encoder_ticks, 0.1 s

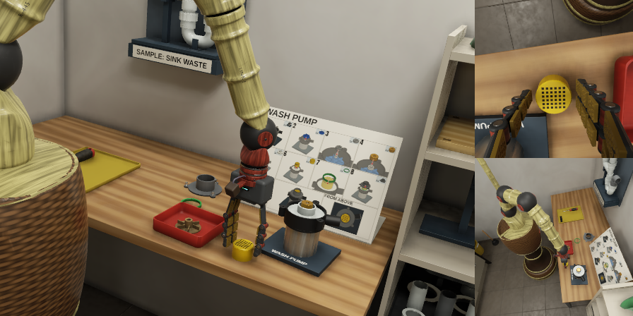R joints 48 30 42 85 0 23 -38, 397 -401 38, 0 0 -100, 17 98 0, 63. Torso joints 309. Base. Camera -635 -738 666, 88 32 -36, 38 -92 11
2590,2394,2523,3011,2049,2312,1619,63,309,0,0,2048

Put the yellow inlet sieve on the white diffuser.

2590,2394,2523,3011,2049,2312,1619,45,309,0,0,2048
